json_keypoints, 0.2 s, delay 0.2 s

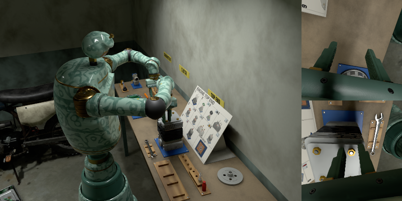R 418 -35 206, -1 0 -100, -86 -51 0, 24. L 370 251 207, 7 -20 -98, -97 -26 -1, 56. Base. Camera 381 -1330 976, -3 89 -45, 100 0 -6
{"right": {"points": [418.6, -35.1, 325.8, 437.0, -23.6, 205.7, 399.0, -46.2, 205.9]}, "left": {"points": [362.3, 274.6, 324.1, 333.6, 241.3, 206.2, 406.7, 261.0, 207.1]}, "base": [0.0, 0.0, 0.000]}

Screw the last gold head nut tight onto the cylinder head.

{"right": {"points": [419.4, -34.8, 326.7, 419.9, -12.6, 206.7, 416.9, -56.7, 206.7]}, "left": {"points": [362.5, 274.5, 324.1, 333.8, 241.1, 206.2, 406.8, 260.8, 207.2]}, "base": [0.0, 0.1, 0.000]}
